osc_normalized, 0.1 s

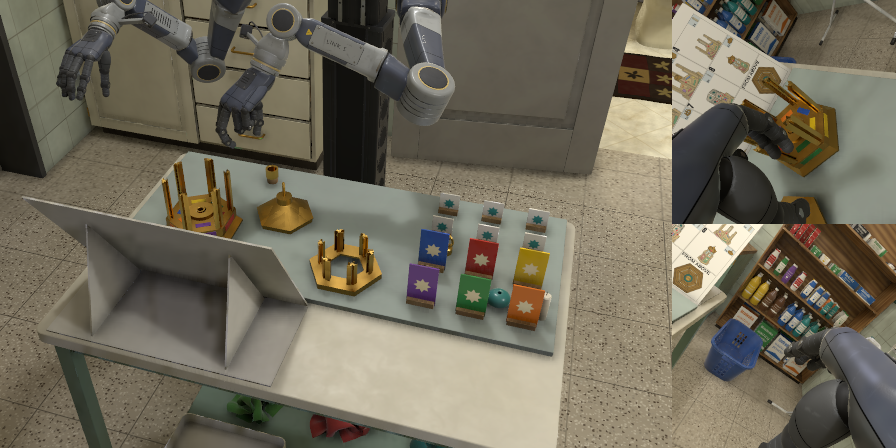R 421 -431 1004, 42 5 -90, 90 9 43, 96, tips 15 -12 123, 21 106 124, 4 106 125, -13 107 122, -28 104 102. L 462 -42 1009, 4 6 -100, -87 49 0, 48, tips 15 -16 124, 23 -77 125, 6 -79 125, -10 -41 66, -22 -39 59. Base. Camera 1598 583 1813, -73 -27 -63, -35 94 1

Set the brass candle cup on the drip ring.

[0.000, 0.000, 0.000, 0.000, 0.000, 0.000, -1.00, 0.000, 0.000, 0.000, 0.000, 0.000, 0.000, 0.000, 0.000, 0.000, 0.000, 0.000, 0.000, 0.000, 0.000, 0.000, -0.107, 0.043, -0.073, 0.009, -0.007, -0.009, 0.11, 0.000, 0.018, 0.000, 0.000, -0.012, 0.000, 0.000, 0.008, 0.000, 0.000, 0.006, 0.006, 0.000, 0.000, 0.000, 0.000, 0.000, 0.000]
